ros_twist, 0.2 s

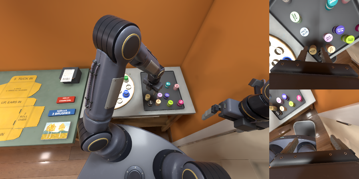R 261 -229 313, 0 0 -100, 0 -100 0, 110. L 435 69 90, 7 -1 -100, -34 -94 -1, 44. Base. Head 22 58. Camera 36 25 729, 49 20 -85, 38 -93 0

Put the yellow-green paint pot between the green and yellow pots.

right_twist: {linear: {x: 0.000, y: 0.000, z: 0.000}, angular: {x: 0.00, y: 0.00, z: 0.00}}
right_gripper: {position: 0.110}
left_twist: {linear: {x: -0.017, y: -0.243, z: -0.003}, angular: {x: 0.05, y: 0.13, z: -0.19}}
left_gripper: {position: 0.044}
cmd_vel: {linear: {x: 0.000, y: 0.000}, angular: {z: 0.00}}
head: {pan: 0.00, tilt: 0.00}
